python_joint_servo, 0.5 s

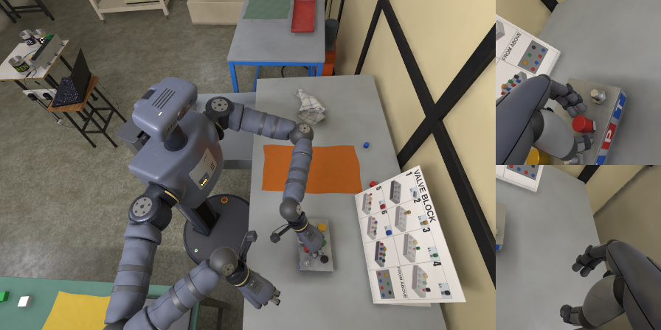R joints 96 69 -87 132 62 -84 73, 469 -259 1040, 0 -1 -100, 99 -16 0, 50, tips 15 14 124, 24 79 125, 7 79 125, -10 40 66, -22 39 60. L joints 78 15 -88 96 44 -74 68, 553 -56 923, 0 0 -100, -95 31 0, 30, tips 15 -24 124, 23 -69 125, 6 -69 126, -10 -41 60, -22 -40 54. Torso joints 691. Base. Camera 535 -314 1919, -30 43 -85, 89 44 -10
right.servo_j([1.668, 1.197, -1.514, 2.303, 1.074, -1.463, 1.276])
right.gripper.move(0.050)
right.move_thumb(0.015, 0.014, 0.124)
right.move_index(0.024, 0.079, 0.125)
right.move_middle(0.007, 0.079, 0.125)
right.move_ring(-0.010, 0.040, 0.066)
right.move_little(-0.022, 0.039, 0.060)
left.servo_j([1.358, 0.267, -1.542, 1.673, 0.770, -1.286, 1.181])
left.gripper.move(0.030)
left.move_thumb(0.015, -0.024, 0.124)
left.move_index(0.023, -0.069, 0.125)
left.move_middle(0.006, -0.069, 0.126)
left.move_ring(-0.010, -0.041, 0.060)
left.move_little(-0.022, -0.040, 0.054)
torso.move(0.691)
base.move(0.000, 0.000, 0.000)

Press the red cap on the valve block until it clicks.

right.move_thumb(0.015, 0.015, 0.124)
right.move_index(0.024, 0.080, 0.125)
right.move_little(-0.021, 0.039, 0.060)
left.servo_j([1.385, 0.268, -1.516, 1.683, 0.803, -1.315, 1.167])
left.gripper.move(0.020)
left.move_thumb(0.015, -0.032, 0.123)
left.move_index(0.023, -0.065, 0.124)
left.move_middle(0.006, -0.065, 0.124)
left.move_ring(-0.010, -0.040, 0.066)
left.move_little(-0.021, -0.039, 0.059)
